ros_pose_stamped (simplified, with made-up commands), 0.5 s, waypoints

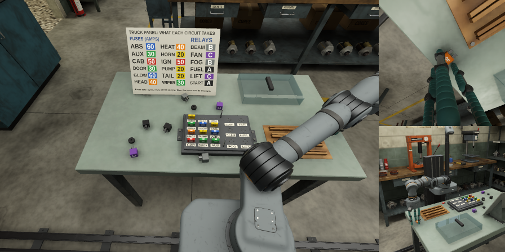R 494 -456 15, 1 0 -100, -15 99 0, 46. Base. Head 2 54. Camera 13 171 645, 59 2 -81, 3 -100 0
pose: {position: {x: 0.4937, y: -0.4562, z: 0.0146}, orientation: {x: -0.076, y: 0.997, z: 0.001, w: 0.004}}
gripper: {position: 0.0458}
base: {forward: 0.0000, left: 0.0000, turn_left: 0.000}
head: {pan: 0.030, tilt: 0.937}

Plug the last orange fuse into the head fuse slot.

pose: {position: {x: 0.4940, y: -0.4563, z: 0.0144}, orientation: {x: -0.073, y: 0.997, z: 0.001, w: 0.004}}
gripper: {position: 0.0318}
base: {forward: 0.0000, left: -0.0007, turn_left: 0.000}
head: {pan: 0.028, tilt: 0.936}
